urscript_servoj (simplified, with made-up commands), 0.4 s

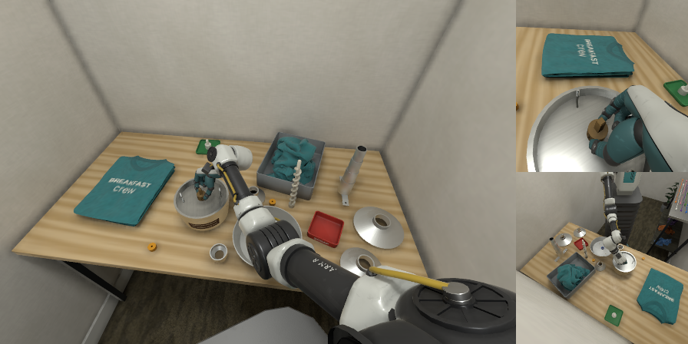R joints 40 -7 58 30 -71 -16, 612 -43 116, -18 39 -90, 91 43 0, 14, tips 14 26 124, 15 66 125, 6 44 68, -10 40 61, -21 39 55. Torso joints 446. Base. Head -23 46. Camera 67 -34 750, 64 -27 -72, -39 -92 0
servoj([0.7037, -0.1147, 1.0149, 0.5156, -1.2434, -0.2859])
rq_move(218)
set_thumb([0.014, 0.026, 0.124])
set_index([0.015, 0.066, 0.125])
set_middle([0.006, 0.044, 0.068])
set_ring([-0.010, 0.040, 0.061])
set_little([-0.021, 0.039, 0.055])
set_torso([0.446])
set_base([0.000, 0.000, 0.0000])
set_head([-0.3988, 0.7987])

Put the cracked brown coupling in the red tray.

servoj([0.7099, -0.1243, 1.1480, 0.4880, -1.3628, -0.2121])
rq_move(255)
set_thumb([0.018, 0.060, 0.111])
set_index([0.020, 0.035, 0.111])
set_middle([0.006, 0.044, 0.064])
set_ring([-0.010, 0.041, 0.057])
set_little([-0.021, 0.040, 0.052])
set_base([0.000, 0.000, 0.0001])
set_head([-0.3972, 0.7990])
